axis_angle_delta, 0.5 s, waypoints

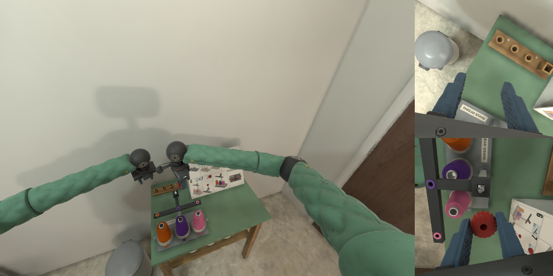R 616 110 319, 0 0 -100, 85 53 0, 31. L 698 323 267, 23 16 -96, 57 -82 0, 47. Camera 155 1 886, 84 -3 -54, -4 -100 0

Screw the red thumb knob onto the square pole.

right position: -1.4 3.3 3.3; rotation: -0.01 0.01 1.00 15.5; gripper: 2.5
left position: 0.0 0.0 0.0
